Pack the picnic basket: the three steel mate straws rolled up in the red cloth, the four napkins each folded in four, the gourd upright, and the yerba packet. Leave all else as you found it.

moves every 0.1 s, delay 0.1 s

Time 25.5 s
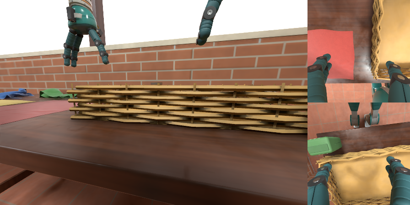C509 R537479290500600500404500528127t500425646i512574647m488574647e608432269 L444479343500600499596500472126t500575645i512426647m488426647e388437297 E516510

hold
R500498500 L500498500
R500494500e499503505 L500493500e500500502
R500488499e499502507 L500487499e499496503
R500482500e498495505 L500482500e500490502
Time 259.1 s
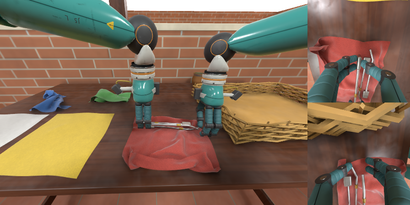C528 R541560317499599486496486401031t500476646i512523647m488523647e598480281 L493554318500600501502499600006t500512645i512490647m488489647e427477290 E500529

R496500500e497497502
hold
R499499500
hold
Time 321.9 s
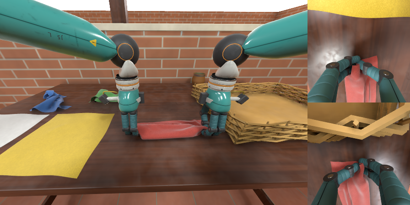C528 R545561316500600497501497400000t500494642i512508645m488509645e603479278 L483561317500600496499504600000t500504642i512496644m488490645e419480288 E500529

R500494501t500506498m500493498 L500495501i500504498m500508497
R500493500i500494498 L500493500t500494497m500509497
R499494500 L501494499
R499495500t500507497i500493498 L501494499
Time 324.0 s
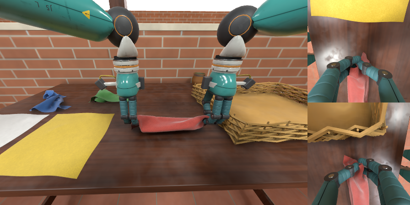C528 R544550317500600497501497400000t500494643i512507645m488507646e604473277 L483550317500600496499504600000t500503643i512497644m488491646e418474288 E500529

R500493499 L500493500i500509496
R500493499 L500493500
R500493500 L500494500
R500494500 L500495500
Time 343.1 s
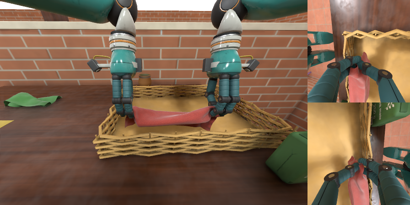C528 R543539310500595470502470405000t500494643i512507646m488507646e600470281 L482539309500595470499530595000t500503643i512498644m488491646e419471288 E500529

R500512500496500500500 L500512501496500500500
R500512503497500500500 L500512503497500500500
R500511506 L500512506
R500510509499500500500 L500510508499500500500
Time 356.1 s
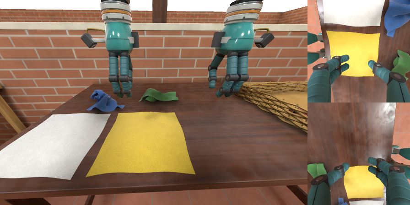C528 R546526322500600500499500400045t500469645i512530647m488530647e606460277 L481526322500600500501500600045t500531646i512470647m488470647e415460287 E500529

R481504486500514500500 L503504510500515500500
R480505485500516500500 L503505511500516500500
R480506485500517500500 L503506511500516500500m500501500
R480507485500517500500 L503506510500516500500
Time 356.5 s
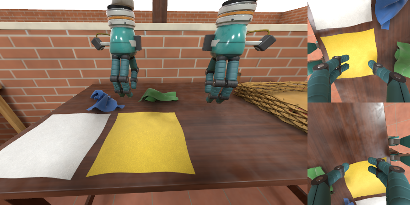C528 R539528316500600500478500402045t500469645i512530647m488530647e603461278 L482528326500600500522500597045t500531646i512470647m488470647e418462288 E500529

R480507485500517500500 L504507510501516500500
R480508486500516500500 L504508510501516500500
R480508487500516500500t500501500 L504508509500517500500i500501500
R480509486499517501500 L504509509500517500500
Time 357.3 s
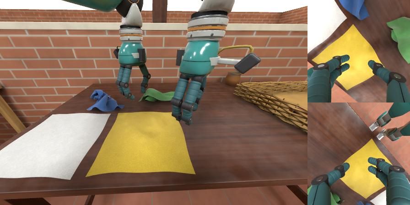C528 R521535303500600500434500425044t500469645i512530647m488530647e592465285 L485535334500600500566500575044t500531646i512470647m488470647e425467290 E500529

R481511489500517500500i500499500m500499500 L504510507500516500500t500499500
R481511489500516500500 L504511507500516500500
R481512489500516500500 L504511507501516500500
R480512490500516500500 L505511506501517500500
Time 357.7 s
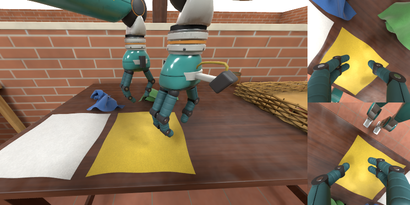C528 R512540298501600500417500444043t500469645i512529647m488530647e585469287 L487540337500600499583500556043t500530646i512470647m488470647e430470291 E500529

R480511490500517501500 L505511506500517501500
R479512490500517501500 L505512506500516501500
R477513490500516501500 L506513505500516500500
R476514490500516501500 L506514505500516500500
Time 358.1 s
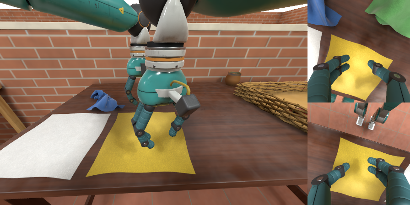C528 R503545294500600500406500467043t500469645i512529647m488529647e577474289 L489545340500600500594501533043t500530646i512470647m488470647e435473291 E500529

R478515491500516501500 L506515505501516500500
R484518494500516501500 L505518503501516500500
R489521496500515501500 L504521502500515501500
R495521498500509501500 L502521502500509501500
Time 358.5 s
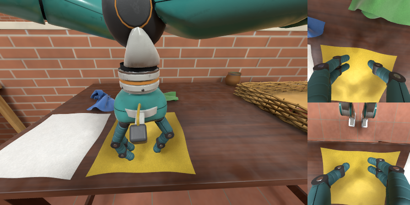C528 R494552290499600500400499491043t500469645i512529647m488529647e568480290 L492552342500600500600500509043t500530646i512470647m488470647e440477291 E500529

R499518499e498508498 L501518501
R500511500 L500510500
hold
hold
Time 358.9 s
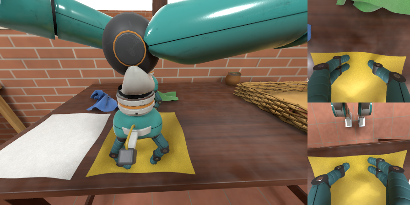C528 R492559289498600500400498499043t500469645i512529647m488529647e567485289 L492559342499600500600501501043t500530646i512470647m488470647e443481290 E500529

L499501500
hold
L500500500
R500500500 L500500500
R500502500 L500502500
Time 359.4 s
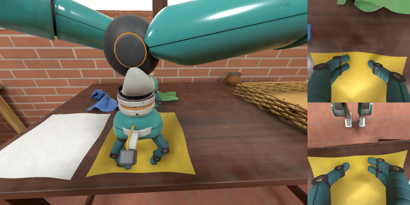C528 R493559289498600500400498499043t500469645i512529647m488529647e567485289 L492559342499600500600501501043t500530646i512470647m488470647e443482290 E500529

R500503500 L500503500
R500503500 L500503500
R500503500 L500503500
L500504500
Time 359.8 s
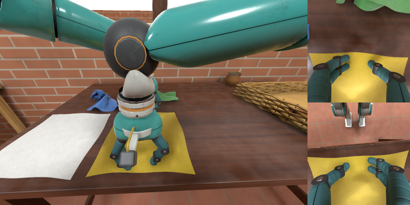C528 R492560289498600500400498499043t500469645i512529647m488529647e567485289 L492561342499600500600501501043t500530646i512470647m488470647e443482290 E500529

hold
hold
Lm500501500
R500503500500500499500 L500503500500500500500
R500503500500500498500t500501501 L500503500500500501500i500501500
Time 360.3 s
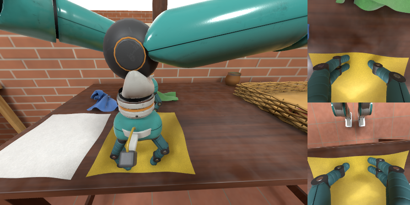C528 R492560289499600500400499499043t500469645i512529647m488529647e566485289 L492561342498600500600502501043t500530646i512470647m488471647e443482290 E500529

hold
Ri500501500 L500503500
Lt500501500
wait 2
Rt500503499i500499500m500498499 Lt500499500i500502500m500501500
R500502500t500508498i500495499m500494499 Lt500494499i500505499m500505499
Rt500513496i500491498m500491498 Lt500490498i500507498m500507498
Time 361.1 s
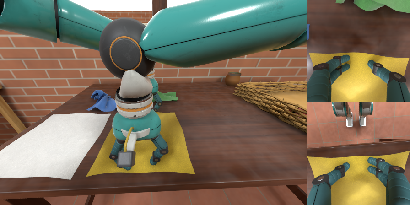C528 R492560289500600500400500499042t500470646i512529646m488529646e565485289 L492561342498600500600502501042t500530645i512471647m488471646e444482290 E500529

R500502501500500501500t500513496i500490498m500490498 L500503500500500501500t500487497i500509498m500509498
R501502501t500510498i500492499m500492499 L499502500t500489497i500509498m500508498
Rt500506499i500494499m500493499 Lt500491498i500508499m500507499
R500501500t500493504i500504502m500504502 L500502500500500501500t500494499i500506499m500506499
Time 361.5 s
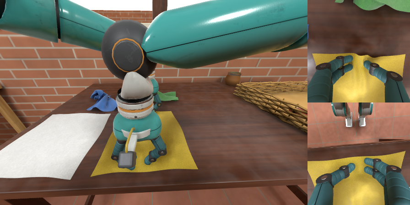C528 R492561289499600500400499499018t500485642i512519644m488519644e566485289 L492561342497600500600503501022t500518642i512480644m488480644e444482290 E500529

Rt500496503i500502502m500502502 Lt500495500i500505500m500506500
R500502500t500503500i500498500m500498500 L500503500t500496500i500504500m500505500
R501504500500500501500t500509497i500493498m500493498 L500503500t500496500i500504500m500505500
Ri500492498m500492498 L500503499500500501500t500496500i500505500m500505500
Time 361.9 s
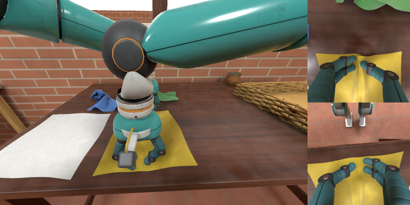C528 R492561290499600500400499499017t500485644i512519645m488518645e566485289 L492562342496600500600504501008t500511642i512487644m488486644e445483290 E500529

Rt500506498 L500504500t500496500m500505500
R500502500i500496500m500496500 Lt500496499i500504499
Rt500503500i500496500m500497500 Lt500496499i500504499m500505499
R500502501499500501500 L500503500i500505499
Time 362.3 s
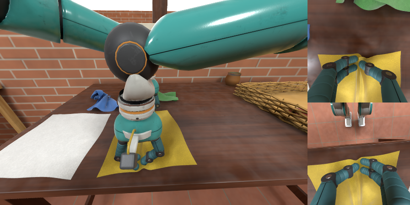C528 R492561289498600500400498499000t500493641i512511643m488510643e567486289 L492562343495600500600505501002t500508642i512490644m488490644e445483290 E500529

Rt500503500i500497500m500498500 L500503500499500501500t500496499
Rt500503500m500498500 Lt500495499m500505499
R501503500i500497500m500498500
Rt500503499m500497500 L500503499i500505499
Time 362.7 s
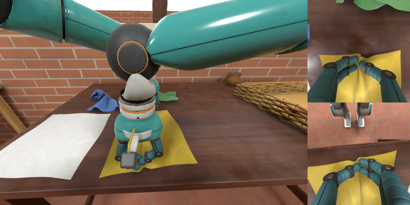C528 R492561289497600499400497499000t500496641i512508643m488507643e567486289 L492561343494600500600506501000t500508642i512491644m488490644e446483290 E500529

R501503500500500500500i500497500 Lt500494498m500506499
Rt500503499i500497500m500497500
Ri500497500 Li500506498
Rt500503499 Lm500507498
Rt500504499i500497500m500497500
Lt500493498
Ri500497499
R502503501t500504498i500496499m500496499 Lt500493497
R500500501500500500500t500505498 Lt500493497i500507498
hold
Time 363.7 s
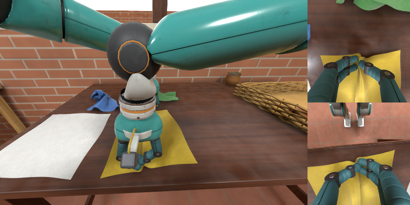C528 R492561289496600500400496499000t500497642i512505644m488505644e567486289 L492561343494600500600506501000t500507643i512491645m488491645e446482290 E500529

R501500501m500496499
R502498500t500502500i500498500m500498500 Lm500508497
R501495500t500495502i500503501m500503501
R501495501500499500500t500486503i500510502m500510502
R503498501500498500500t500491503i500506502m500506502 L500504499500500500500
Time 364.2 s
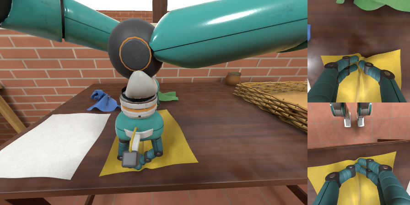C528 R493560289496600500400496499000t500497643i512506645m488506645e568485289 L492561342494600500600506501000t500507643i512492645m488491645e446482290 E500529

R506500501500498500500t500487502i500511501m500512501
R507501501500498500500t500496501i500504501m500504501
R507501502t500489500i500510500m500510500 Li500507497
R507500502500498500500t500497500i500502500m500502500
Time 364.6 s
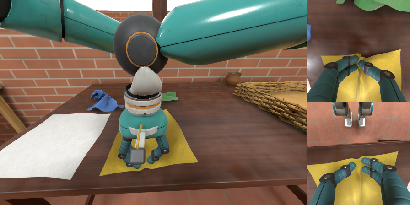C528 R495559290496600500400496496017t500483646i512516646m488516647e570485289 L492561342494600500600506501000t500508643i512492645m488491645e446482290 E500529

R506500501500497500500t500491500i500509500m500509500
R505501501t500491500i500509500m500509500
R503502501500499500500
R501503500t500496500
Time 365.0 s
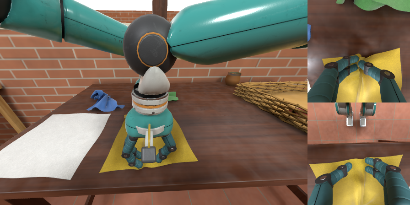C528 R497559290496600500400496493034t500474646i512524647m488524647e573484289 L492561342494600500600506501000t500507643i512492645m488491645e446482290 E500529

hold
hold
hold
R500500502
R501500503499500500500
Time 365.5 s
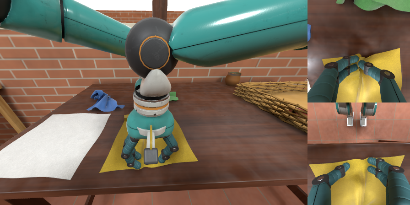C528 R498560290496600500400496493042t500470646i512529646m488528647e573485289 L492561342494600500600506501000t500507643i512492645m488491645e446482290 E500529

R501500504
R501500503500499499500
R500499502
hold
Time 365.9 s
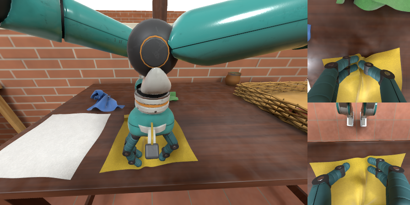C528 R498560292497600499400497492042t500470646i512529646m488529647e573484289 L492561342494600500600506501000t500507643i512492645m488491645e446482290 E500529

hold
hold
R500502500
R500503500
R500504500
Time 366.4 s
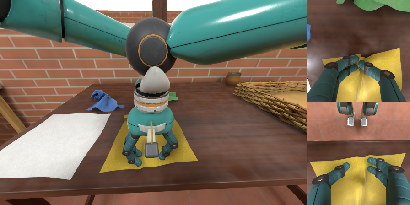C528 R498560292497600500400497492042t500470646i512529646m488529647e573484289 L492561342494600500600506501000t500507643i512492645m488491645e446482290 E500529

R500505500
hold
R500504500
hold
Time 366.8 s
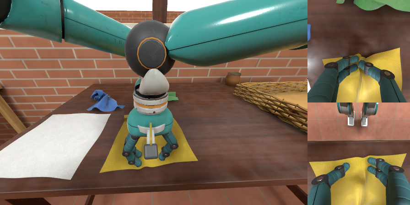C528 R498560292498600500400498492042t500470645i512529646m488529647e572484289 L492561343494600500600506501000t500507643i512492645m488492645e446482290 E500529

hold
hold
R500503500499501499500
hold
R500504500500500500500 Lt500493497
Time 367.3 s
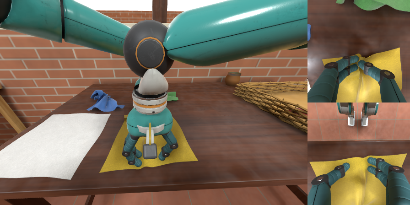C528 R498560292499600499400499492042t500470645i512529646m488528647e571484289 L492561343494600500600506501000t500507643i512492645m488491645e446482290 E500529

Rm500501500
hold
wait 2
R501504500500500499500i500501501
hold
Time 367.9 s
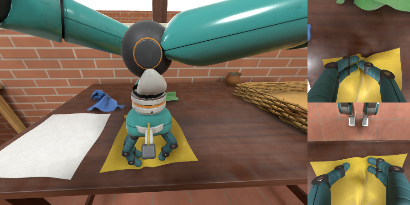C528 R498560292499600500400499492042t500470645i512528646m488529646e571484289 L492561343494600500600506501000t500507643i512492645m488492645e446482290 E500529

hold
R501504500m500501501
Rt500501501
hold
Rm500502501
Rm500502500
R500504500t500504499i500498500m500498500
R499504500t500507498i500495499m500495499
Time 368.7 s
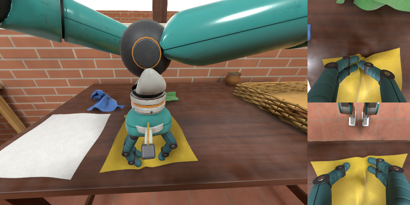C528 R498560292500600500400500492042t500470646i512529647m488529647e571484289 L492561343494600500600506501000t500507643i512492645m488492645e446482290 E500529

R499504500499500501500t500511497i500492498m500492498
R500504500t500513496i500490498m500490498
R500504500t500511497i500491498m500491498
R499503499500500501500t500508498i500493499m500492499
